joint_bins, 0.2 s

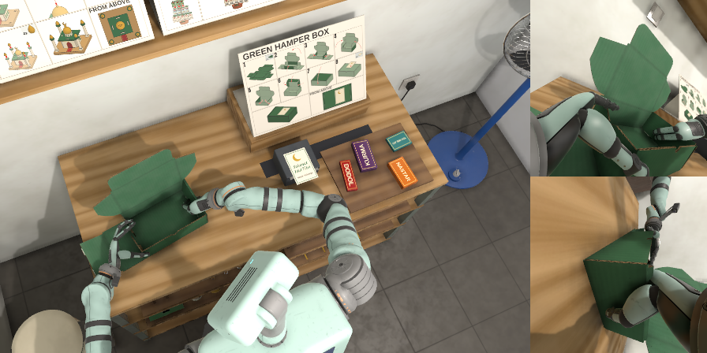R joints 52 34 -53 94 60 -48 -34, 555 -10 29, 63 5 -77, -9 100 -1, 11, tips 11 26 104, 17 50 103, 4 49 105. L joints 14 41 -16 93 140 -35 -8, 507 188 65, 8 -98 -19, -99 -5 -14, 81, tips 12 17 100, 17 -86 105, 10 -97 102. Torso joints 202. Base. Camera -23 136 1604, 32 -23 -92, -46 -88 6

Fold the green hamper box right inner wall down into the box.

128 128 128 128 128 128 128 0 128 129 126 128 128 128 128 126 128 128 128 128 128 128 128 128 255 128 128 128 128 128 128 128 128 128 128 128 128 128
